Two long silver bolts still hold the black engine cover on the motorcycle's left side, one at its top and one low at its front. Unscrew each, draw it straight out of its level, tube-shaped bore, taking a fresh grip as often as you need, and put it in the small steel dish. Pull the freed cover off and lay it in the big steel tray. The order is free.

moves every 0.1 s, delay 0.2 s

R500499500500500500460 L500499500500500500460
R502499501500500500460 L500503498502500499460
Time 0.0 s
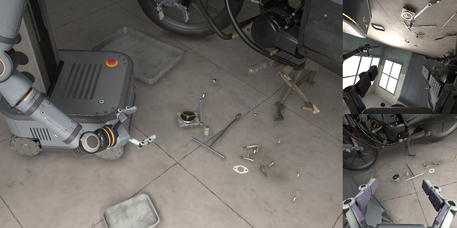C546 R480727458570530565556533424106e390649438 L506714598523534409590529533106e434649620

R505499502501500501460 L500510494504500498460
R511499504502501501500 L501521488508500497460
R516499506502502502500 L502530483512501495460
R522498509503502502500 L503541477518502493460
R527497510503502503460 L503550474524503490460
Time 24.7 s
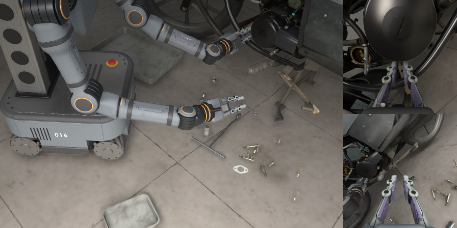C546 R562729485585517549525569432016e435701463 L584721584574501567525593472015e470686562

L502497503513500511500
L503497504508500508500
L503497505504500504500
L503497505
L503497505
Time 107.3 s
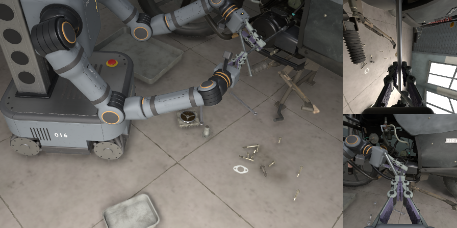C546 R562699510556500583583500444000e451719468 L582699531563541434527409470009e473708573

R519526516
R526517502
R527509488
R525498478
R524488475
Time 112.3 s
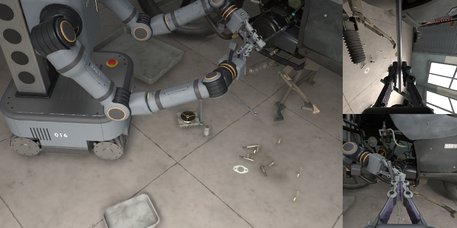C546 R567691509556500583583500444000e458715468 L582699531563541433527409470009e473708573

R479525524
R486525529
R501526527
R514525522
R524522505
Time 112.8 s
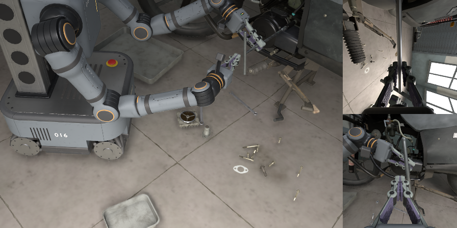C546 R559704515556500583583500444000e448720471 L582699531562541433527409470009e473708573

R526517488
R527507475
R527497471
R525484472
R522475475
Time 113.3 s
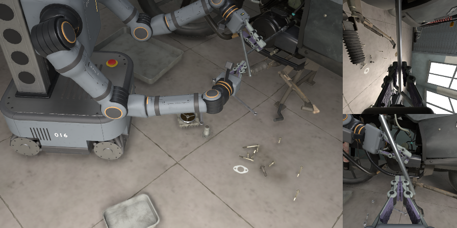C546 R569712514556500583583500444000e455717471 L583699531563540433527409470010e473708573

R517466481
R511461488
R503458497
R496458504
R488461512
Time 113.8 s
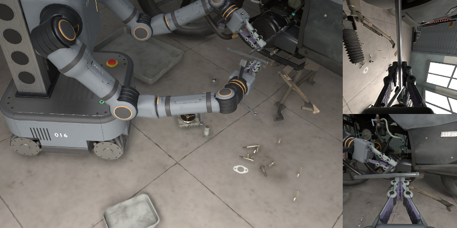C546 R577700506556500583583500444000e464710465 L583698531562540433527408471010e473708573

R482467519
R477476525
R475484526
R481492519
hold
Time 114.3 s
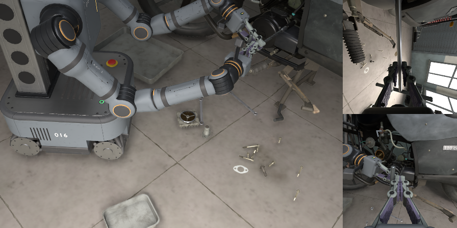C546 R571686512556500583583500444000e463712468 L582698531562540433527409470010e473708574

hold
R499499501
hold
R499500499
R500506490
R499514479
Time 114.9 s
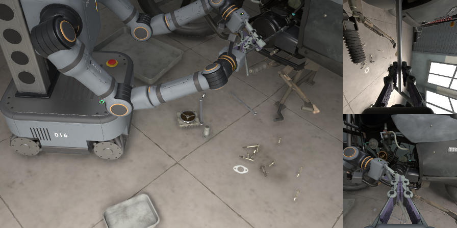C546 R567685516556500583583500444000e459714472 L582699531562541433527409470009e473708573

R495525474 L500498500
R489532478
R481532494
R477528510
R479526523
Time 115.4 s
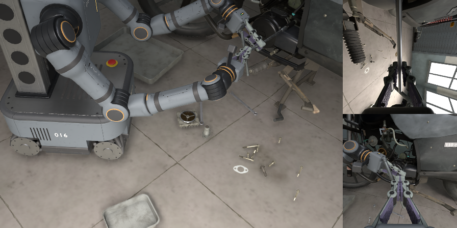C546 R565694508556500583583500444000e454717465 L582699531562541433527409470009e473708573

R487526528
R501527527
R515525521
R524521504
R527516487
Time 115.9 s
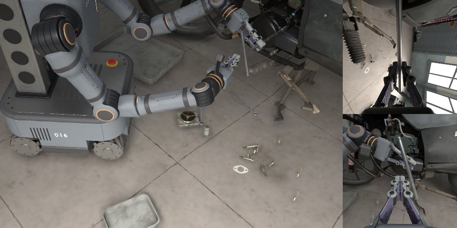C546 R560705516556500583583500444000e448720473 L582699531562541433527409470009e473708573

R527506475
R526495471
R525482473
R522473476
R516465483
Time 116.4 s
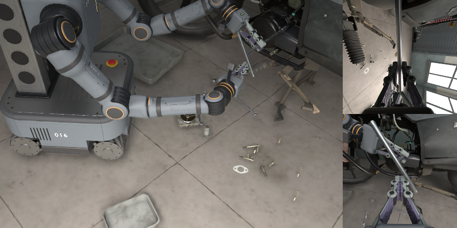C546 R570711513555500583583500445000e458715469 L583699530563540433527408470010e473708573

R509461489
R501458498
R495458505
R487461513
R481468520
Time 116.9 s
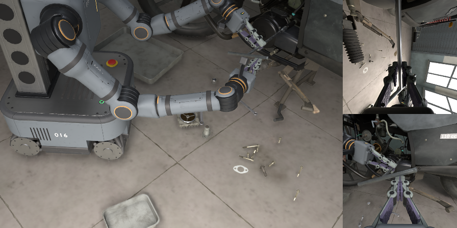C546 R577698506556500583583500444000e465710464 L582698531562540432527408471010e473708574

R476478525
R475487524
R483500508
R492512489
R494525477
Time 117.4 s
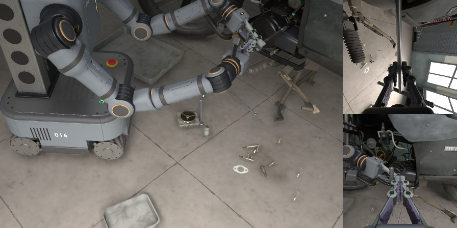C546 R569686513557500582582500443000e461713470 L582698531562540433527409470010e473708574

R489532477
R481532493
R477528510
R479526524
R487526528
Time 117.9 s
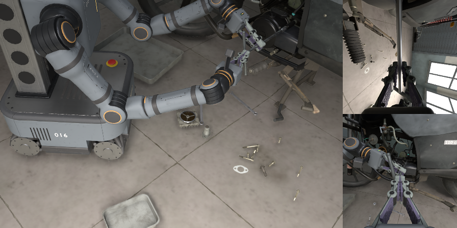C546 R564696508556500583583500444000e454717465 L582699531563541434527409470009e473708573

R501527527
R515526521
R524522505
R527516487
R527505475
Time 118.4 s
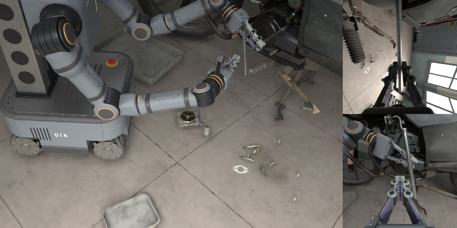C546 R561707518556500583583500444000e449720474 L582699531562541433527409470009e473708573

R527495470
R525483472
R522474476
R516465483
R510460489
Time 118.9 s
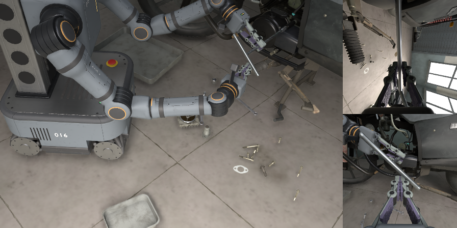C546 R573709509555500583583500445000e462712466 L583698530562540433527408470010e473708573

R501458498
R495458505
R487462513
R481468520
R476478525
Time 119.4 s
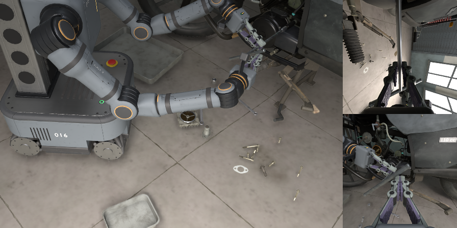C546 R576695506556501583583500444000e465710465 L582698531562540433527408471010e473708574

R475486527
R481493520
hold
hold
hold
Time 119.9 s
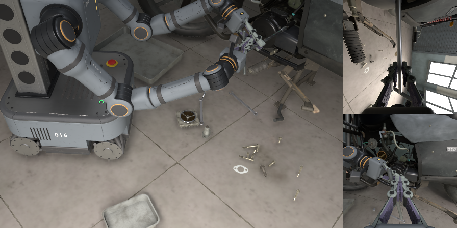C546 R567685516557500582582500443000e459714473 L582698531562540433527409470010e473708574

hold
R501506488
R501514477
R496525471
R489531477
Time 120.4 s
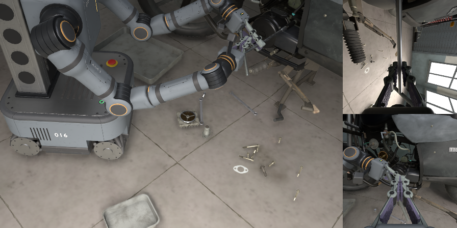C546 R567686514556500583583500444000e459714470 L582699531562541433527409470009e473708573

R481532493
R477528510
R479526523
R487526528
R502527527
